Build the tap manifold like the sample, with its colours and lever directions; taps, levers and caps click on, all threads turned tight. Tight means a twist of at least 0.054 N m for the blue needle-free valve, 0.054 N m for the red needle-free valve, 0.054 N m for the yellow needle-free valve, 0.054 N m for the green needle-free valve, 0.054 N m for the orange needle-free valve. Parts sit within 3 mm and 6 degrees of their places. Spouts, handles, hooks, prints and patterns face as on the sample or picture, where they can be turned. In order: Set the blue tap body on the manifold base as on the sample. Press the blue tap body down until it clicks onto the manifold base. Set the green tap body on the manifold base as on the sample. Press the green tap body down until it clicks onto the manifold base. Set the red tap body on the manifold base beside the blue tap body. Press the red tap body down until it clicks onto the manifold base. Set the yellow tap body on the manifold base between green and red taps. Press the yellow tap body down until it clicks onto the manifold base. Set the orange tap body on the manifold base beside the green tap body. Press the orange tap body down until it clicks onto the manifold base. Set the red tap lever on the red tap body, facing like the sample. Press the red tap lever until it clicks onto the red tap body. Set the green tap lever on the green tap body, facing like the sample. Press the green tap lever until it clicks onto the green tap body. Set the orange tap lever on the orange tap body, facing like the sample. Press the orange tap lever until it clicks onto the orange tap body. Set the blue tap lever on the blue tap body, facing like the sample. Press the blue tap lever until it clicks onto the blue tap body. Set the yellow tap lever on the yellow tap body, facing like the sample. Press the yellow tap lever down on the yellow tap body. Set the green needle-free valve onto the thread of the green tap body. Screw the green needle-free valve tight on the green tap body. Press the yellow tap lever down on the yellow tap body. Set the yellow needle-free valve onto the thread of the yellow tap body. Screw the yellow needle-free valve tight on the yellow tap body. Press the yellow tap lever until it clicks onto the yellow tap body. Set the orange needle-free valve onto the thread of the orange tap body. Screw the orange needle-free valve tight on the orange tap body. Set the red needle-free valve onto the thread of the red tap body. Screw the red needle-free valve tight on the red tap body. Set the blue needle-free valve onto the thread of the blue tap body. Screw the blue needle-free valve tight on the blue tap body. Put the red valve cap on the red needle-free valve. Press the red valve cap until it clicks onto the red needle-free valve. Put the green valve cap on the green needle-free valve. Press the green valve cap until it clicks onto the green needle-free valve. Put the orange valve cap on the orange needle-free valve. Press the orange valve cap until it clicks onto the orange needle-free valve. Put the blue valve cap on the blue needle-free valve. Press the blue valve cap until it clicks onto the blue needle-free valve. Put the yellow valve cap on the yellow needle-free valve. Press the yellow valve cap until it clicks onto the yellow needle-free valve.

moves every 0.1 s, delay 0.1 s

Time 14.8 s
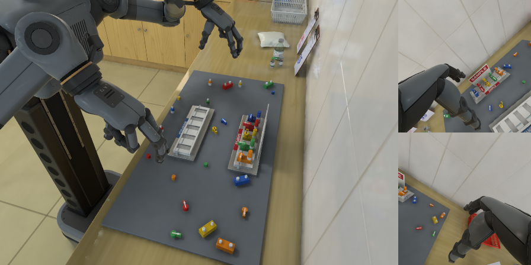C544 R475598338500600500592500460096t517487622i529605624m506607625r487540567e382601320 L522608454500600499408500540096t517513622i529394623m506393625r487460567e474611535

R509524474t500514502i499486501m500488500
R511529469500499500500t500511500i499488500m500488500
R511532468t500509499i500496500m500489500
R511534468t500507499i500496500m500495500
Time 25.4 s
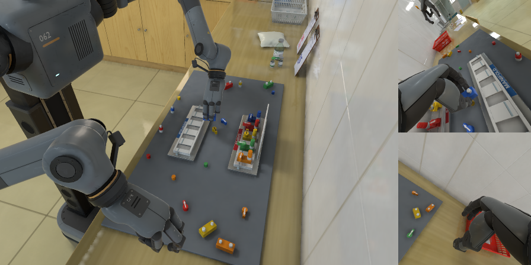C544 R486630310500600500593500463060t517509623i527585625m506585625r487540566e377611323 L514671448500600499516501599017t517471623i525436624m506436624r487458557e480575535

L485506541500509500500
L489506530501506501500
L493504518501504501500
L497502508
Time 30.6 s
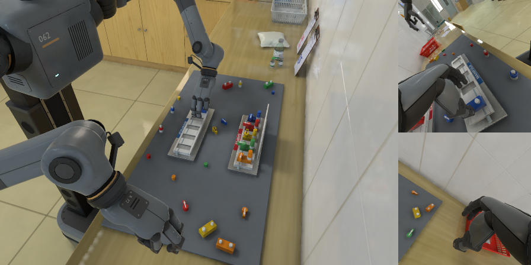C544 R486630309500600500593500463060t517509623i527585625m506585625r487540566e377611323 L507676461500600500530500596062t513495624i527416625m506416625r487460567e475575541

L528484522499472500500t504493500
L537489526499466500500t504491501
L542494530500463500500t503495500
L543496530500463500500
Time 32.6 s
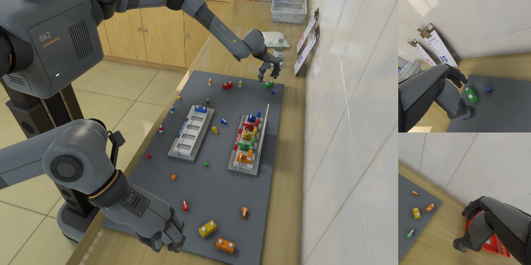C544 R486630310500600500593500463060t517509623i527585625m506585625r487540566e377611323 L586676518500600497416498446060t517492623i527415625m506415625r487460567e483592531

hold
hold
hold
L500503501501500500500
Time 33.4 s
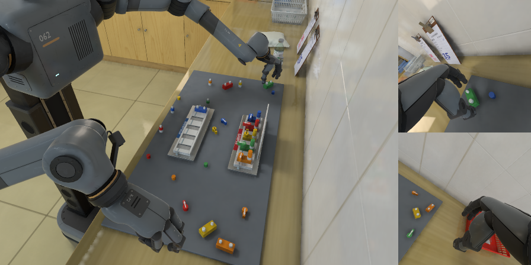C544 R486630310500600500593500463060t517509623i527585625m506585625r487540566e377611323 L588679520500600499420499440060t517492623i527415625m506415625r487460567e486595526

L500512501t500497500i500502500m500503500
L500509501t500495500i500505500m500505500
L500506500t500495500m500505500
Lt500495500i500505500m500505500
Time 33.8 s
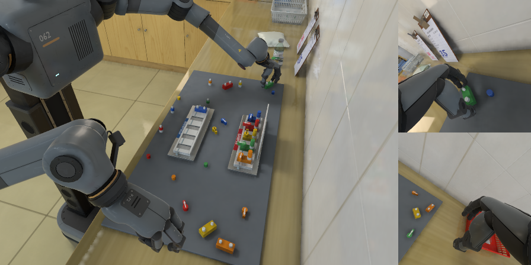C544 R486630310500600500593500463060t517509623i527585625m506585625r487540566e377611323 L588684520500600499420499440055t517490623i527417625m506418625r487460567e486599524

Lt500496500i500505500m500505500
L500500500t500496500i500505500m500505500
Lt500496500i500505500m500505500
L500499500t500499500i500501500m500501500
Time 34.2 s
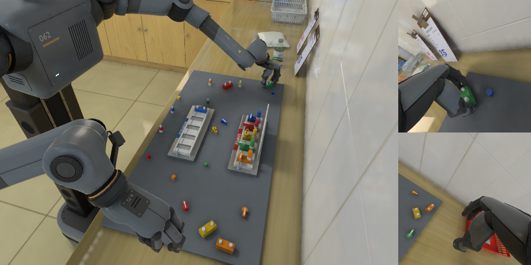C544 R486630310500600500593500463060t517509623i527585625m506585625r487540566e377611323 L588685520500600499420499440045t517486623i526423625m506424625r487460567e486599523

L499496499t500494499i500502499m500502499r500500499
L498491497t501490499i500504499m500503499r500500497
L490485491500503499500t501489499m500504499
L481483483500505500500t501489499i500506500m500506499r500500497
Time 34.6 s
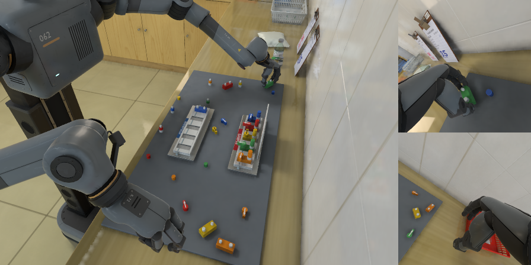C544 R486630310500600500593500463060t517509623i527585625m506585625r487540566e377611323 L588682519500600499420499440044t517485623i526424624m506424625r487460565e486598524

L471485474500508500500r500500497
L465487465500510500500r500500497e487479523
L461490462500511501500r500500497e488481519
L460491460499512501500e489485516
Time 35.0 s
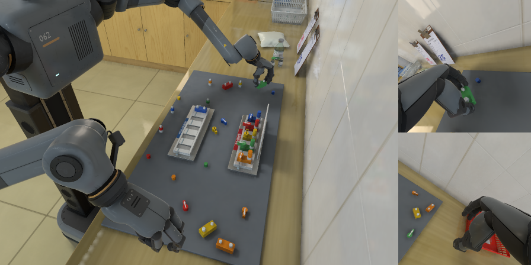C544 R486630310500600500593500463060t517509623i527585625m506585625r487540566e377611323 L575676507501600500413501451043t517484623i526424625m506424625r487460561e481589535

L460493461499512501500r500499497e490487513
L460494461499512501500
L460494460500512501500
L460495460500512501500r500499499
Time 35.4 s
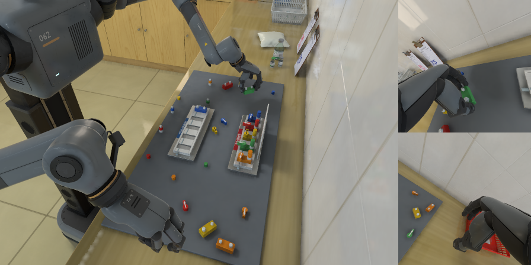C544 R486630310500600500593500463060t517509623i527585625m506585625r487540566e377611323 L558672490501600499405501467043t517484623i526424625m506424625r487459558e476584541

L460496461500511501500
L460497461499511501500
L461498460499512501500e502500498
L461499460500512500500e505502494
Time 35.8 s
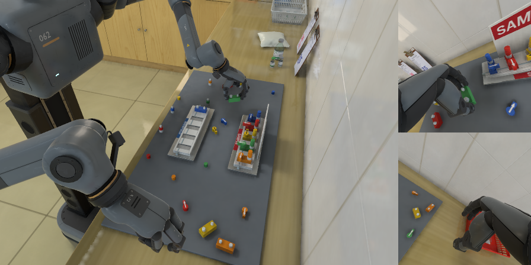C544 R486630310500600500593500463060t517509623i527585625m506585625r487540566e377611323 L541670473500600499401500484043t517484623i526424625m506424625r487458557e475583542

L461500460500512500500
L460501461500512501500
L460502461500512501500
L461502461500512500500e511513485
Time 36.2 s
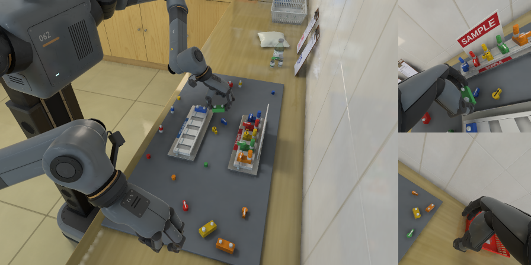C544 R486630310500600500593500463060t517509623i527585625m506585625r487540566e377611323 L523670456500600499400500502043t517484623i526424625m506424625r487458557e478586539

L461503461500512500500e512515482
L461504461500512500500e512517481
L462506463500511501500e512518477
L465506466499510501500e511516476
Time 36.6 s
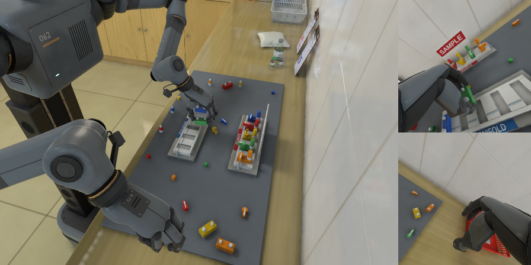C544 R486630310500600500593500463060t517509623i527585625m506585625r487540566e377611323 L506672439501600500402501520043t517484623i526424625m506424625r487458557e483593532

L474504474499508500500
L484503484500505500500
L493501493
hold
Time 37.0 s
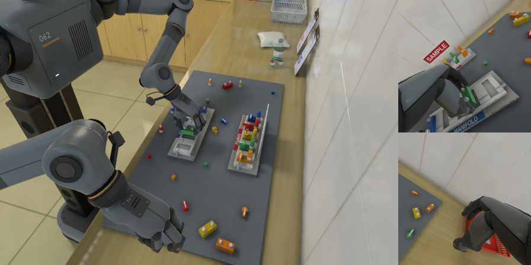C544 R486630309500600500593500463060t517509623i527585625m506585625r487540566e377611323 L496674429500600499404500529043t517484623i526424625m506424625r487458557e486599524

L500500500
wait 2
L500502500
L500504500500501500500
L500506500499501500500
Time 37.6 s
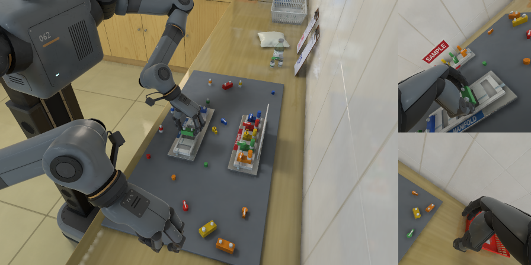C544 R486630310500600500593500463060t517509623i527585625m506585625r487540566e377611323 L496674429500600499404500529043t517484623i526424625m506424625r487458557e486599523

L500507500499501499500
L500507500
L500506500
L500506500
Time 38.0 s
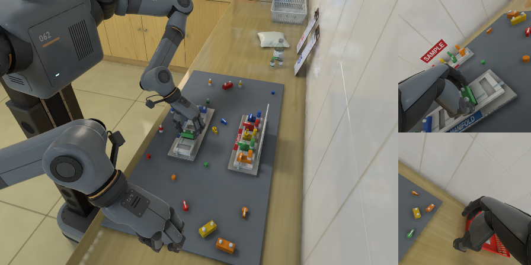C544 R486630310500600500593500463060t517509623i527585625m506585625r487540566e377611323 L497677428501600498405501530043t517484623i526424625m506424625r487458557e486601523

L500506501
L500504501
L500502500
L500501500
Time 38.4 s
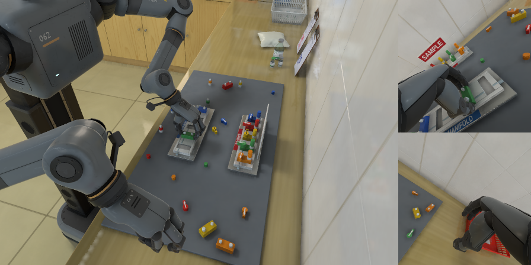C544 R486630310500600500593500463060t517509623i527585625m506585625r487540566e377611323 L497679429501600498405501530043t517484623i526424625m506424625r487458557e486602523

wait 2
Lt500495499i500503499m500503499
Lt499500500i500501500m500501500
Lt500501500i500499500m500499500
Lt500501500i500498500m500498500
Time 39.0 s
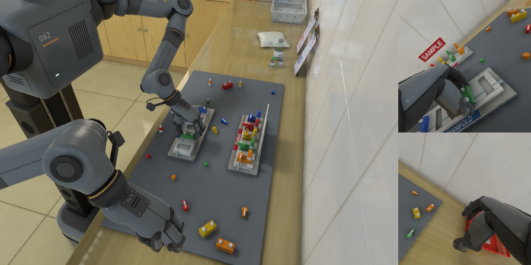C544 R486630310500600500593500463060t517509623i527585625m506585625r487540566e377611323 L497679428501600498405501530044t517485623i526424625m506424625r487458557e486602523

Lt500502500i500497500m500497500
Lt500503500i500497500m500497500
Li500497500m500497500
Lt501500500i500497500r500501504
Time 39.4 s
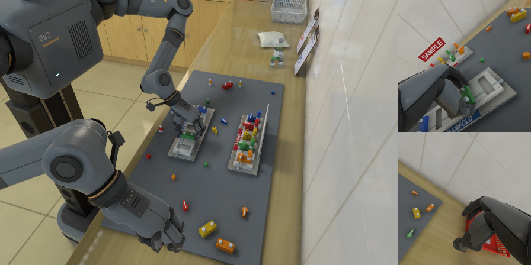C544 R486630310500600500593500463060t517509623i527585625m506585625r487540566e377611323 L497679429501600498405501530051t517488623i527421625m506421625r487458557e486602523

L500497500t500501500i500496500m500496500r500501505
L500493500m500497500r500501505
L501488500i500499500r500501505
L501485500r500501504
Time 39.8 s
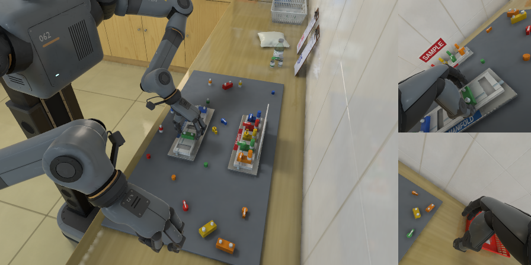C544 R486630310500600500593500463060t517509623i527585625m506585625r487540566e377611323 L497678429501600498405501530055t517489623i527417625m506417625r487459562e486602523

L505487498r500500503
L511492496
L515498495r500500501e504493495
L517500494501501500500
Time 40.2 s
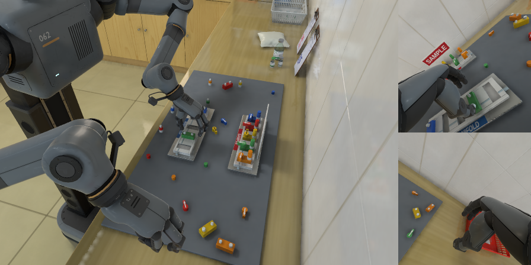C544 R486630310500600500593500463060t517509623i527585625m506585625r487540566e377611323 L500673428501600498405501530056t517489623i527417625m506417625r487460566e486599523

L515502495
L508506498
L503509500
L501510502
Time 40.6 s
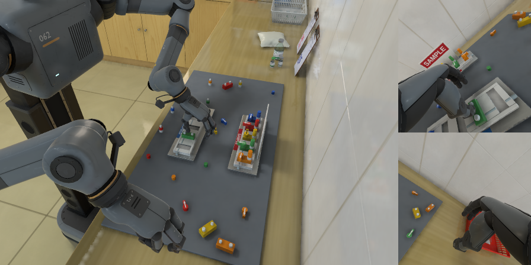C544 R486630310500600500593500463060t517509623i527585625m506585625r487540566e377611323 L505675426501600499405501531056t517489623i527417625m506417625r487460567e488598521

L500510502
L499510503
L499513504
L500515505
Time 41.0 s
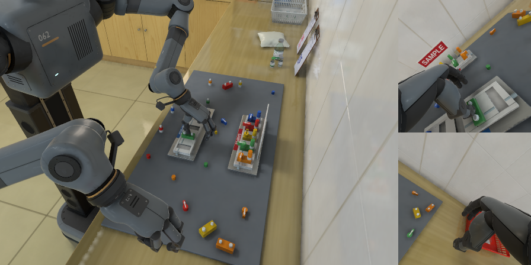C544 R485630310500600500593500463060t517509623i527585625m506585625r487540566e377611323 L505677426500600499405501531055t517489623i527417625m506417625r487460567e487599521

L500515505
hold
L500515504
Lt500502502
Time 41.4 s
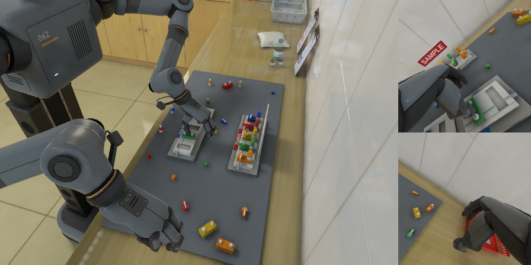C544 R485630310500600500593500463060t517509623i527585625m506585625r487540566e377611323 L505677426499600499405500532055t517489623i527417625m506417625r487460567e487599521

hold
L500513504t500504502i500498500m500498500
L499510503t500505501
L500503503
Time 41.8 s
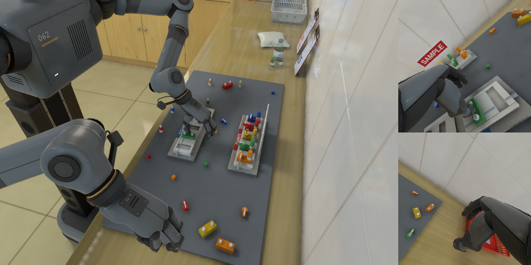C544 R485630310500600500593500463060t517509623i527585625m506585625r487540566e377611323 L505677426499600499405499531056t517489624i527416625m506416625r487460567e487599521

L500494503500502498500t500506500
L504486510500508498500t499506499
L508481523499516498500t499505499e488471531
L513484536499523499500t499500499e479462542
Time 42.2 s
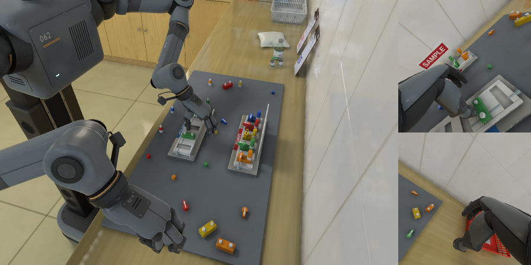C544 R486630309500600500593500463060t517509623i527585625m506585625r487540566e377611323 L507673429500600499408500539062t517494624i527415625m506415625r487460567e486596525

L516490544500529500500t500498500e471461544
L518493548500532500500t500497500e469461537
L518495548500532500500
L516495541499527500500
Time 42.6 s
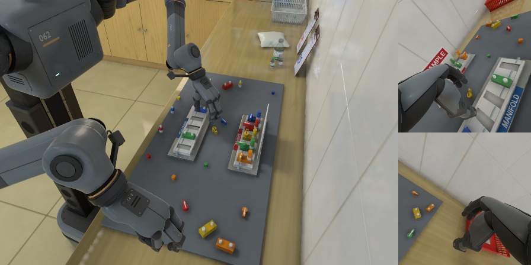C544 R486630310500600500593500463060t517509623i527585625m506585625r487540566e377611323 L513669448501600500433500574061t517493624i527415625m506415625r487460567e475580542

L512496528499519500500
L509498519500513500500
L507500515500510500500
L507500515500510500500
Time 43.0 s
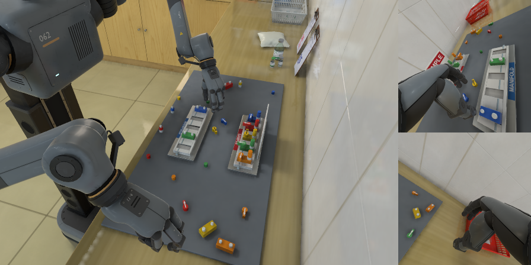C544 R486630310500600500593500463060t517509623i527585625m506585625r487540566e377611323 L518668460501600499456501590060t517492624i527415625m506415625r487460567e469570546

L507500516501510499500
L506500516501510499500
L507501520501511500500
L507501521501514500500
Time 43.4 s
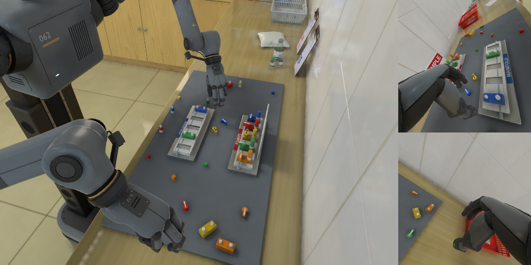C544 R486630310500600500593500463060t517509623i527585625m506585625r487540566e377611323 L521668467502600499470501595060t517492624i527415625m506415625r487460567e470565544

L507501521501515501500
L508501521500515501500
L510502527501519500500e502512502
L514504539501526500500
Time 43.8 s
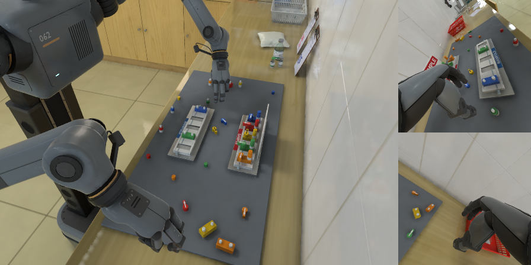C544 R486630310500600500593500463060t517509623i527585625m506585625r487540566e377611323 L525668476501600499492501600060t517492624i527415625m506415625r487460567e469567545

L517506547501531500500
L519506548500533500500
L519508548501534500500
L519510549501533500500
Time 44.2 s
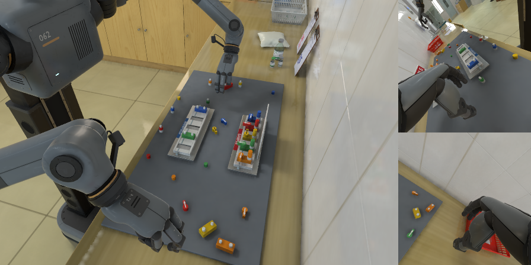C544 R486630310500600500593500463060t517509623i527585625m506585625r487540566e377611323 L532670496502600498537501593060t517492624i527415625m506415625r487460567e473573543

L518511547501532500500e522524475
L517511544502530500500e522523471
L515510535502524500500
L509508523502515500500
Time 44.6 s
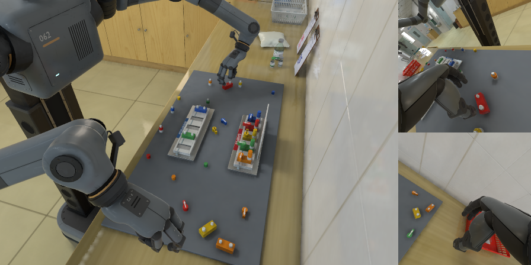C544 R486630310500600500593500463060t517509623i527585625m506585625r487540566e377611323 L539675515501600497574501567060t517492624i527415625m506415625r487460567e482584533

L504505512502508499500
hold
hold
L501500500501500500500
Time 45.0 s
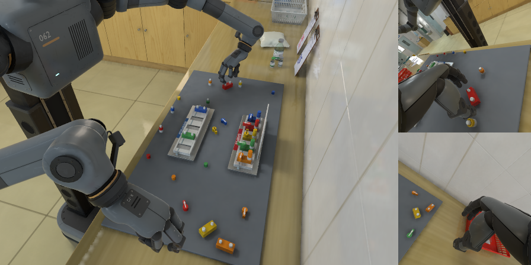C544 R486630310500600500593500463060t517509623i527585625m506585625r487540566e377611323 L541677519501600498580500559060t517492624i527415625m506415625r487460567e485588528

L501500501
hold
L499501500
L497503499
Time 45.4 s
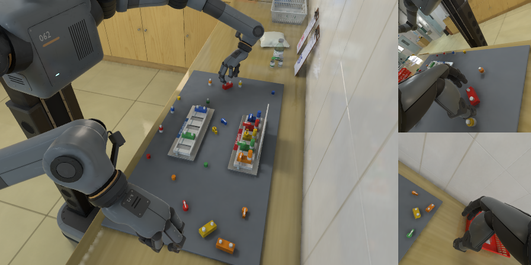C544 R486630310500600500593500463060t517509623i527585625m506585625r487540566e377611323 L541677519501600499580500559060t517492624i527415625m506415625r487460567e486589528

L496507498500500501500
L496510498
L497513499500500501500
L499513499
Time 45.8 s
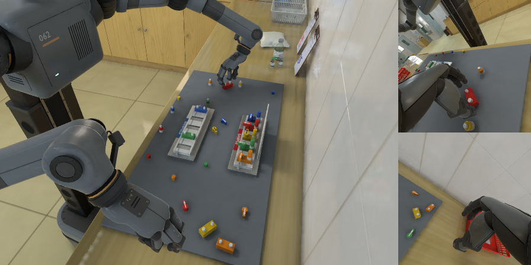C544 R486630310500600500593500463060t517509623i527585625m506585625r487540566e377611323 L539680519500600499580501560060t517492624i527415625m506415625r487460567e486590528

L500511500t500496500i500504500m500505500
L500507500
L500504500i500504500m500505500
Lt500496500i500505500m500505500
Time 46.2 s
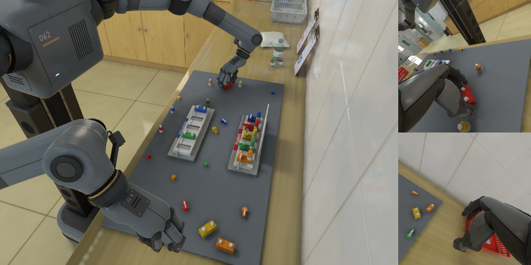C544 R486630310500600500593500463060t517509623i527585625m506585625r487540566e377611323 L539685519500600498580501559053t517489624i527418625m506419625r487460567e486594526

Li500505500m500505500
Lt500496500i500505500m500505500
Lt500496500i499506500m500505500
L500497500t500501500i499506500m500500499
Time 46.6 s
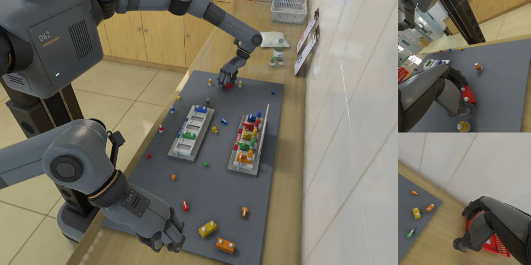C544 R486630310500600500593500463060t517509623i527585625m506585625r487540566e377611323 L539685519500600499580501559046t517486624i526424625m506424625r487460567e486594525

L499494500t500496499i500502499m500501499
L497489495500495500500t500491499i500502499m500503499r500500498
L492483486500486500500t501487498i500503499m500505499r500500497
L486481475500475500500t501489499e483467531
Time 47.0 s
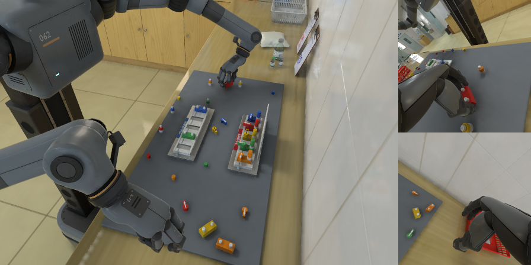C544 R486630310500600500593500463060t517509623i527585625m506585625r487540566e377611323 L539681517500600499577501564044t517486624i526425625m506425624r487460565e485591528

L479483465500465500500t501489499i500506499m500506499r500500497e476463533
L476486458499459500500r500500497
L475488456499456500500r500500497
L476491457499457500500
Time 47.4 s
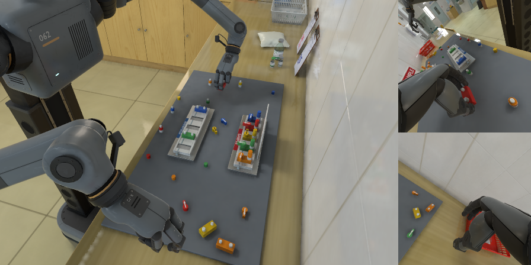C544 R486630310500600500593500463060t517509623i527585625m506585625r487540566e377611323 L530675502500600500534500594043t517485623i526425624m506425624r487460562e475577541

L478494461499461500500r500500497
L480496465499465500500
L486496473499474500500
L491497482498484499500r500499498
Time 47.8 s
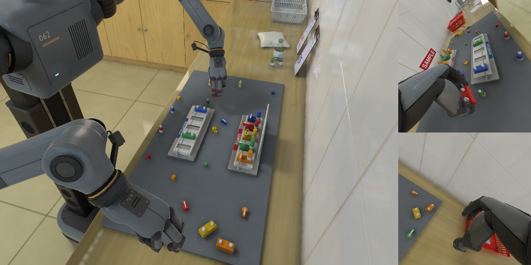C544 R486630310500600500593500463060t517509623i527585625m506585625r487540566e377611323 L521672486500600500480500598043t517485624i526425624m506425624r487460559e464568550

L494499488499489499500
L495500490500489500500e498496500
L495499489499489500500r500498499
L494499488499490500500
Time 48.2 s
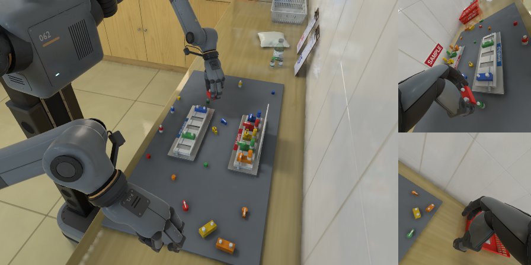C544 R486630310500600500593500463060t517509623i527585625m506585625r487540566e377611323 L519671481500600500462500593043t517485624i526425624m506425624r487459557e462566551

L493499489500490500500
L493499489500490500500
L492499487499488500500
L490500485499486500500
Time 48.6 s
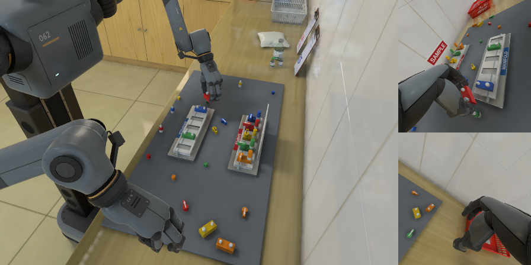C544 R486630310500600500593500463060t517509623i527585625m506585625r487540566e377611323 L516671476500600500449500586043t517485624i526425624m506425624r486457556e460567552

L490500483500484500500
L492499483500484500500
L492499483499484500500
L490501480500480500500e508517498
